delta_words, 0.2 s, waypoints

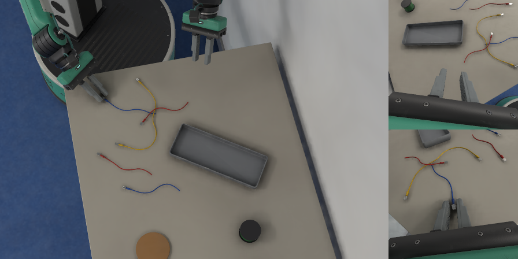R -200 1688 779, 65 58 -50, -61 0 -79, 14. L 81 1554 832, -4 77 -64, -86 30 41, 26. Camera 1703, 4 93 37, 100 -4 0

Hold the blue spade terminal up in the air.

R right 1 away 1 L right 0 tipaway 0
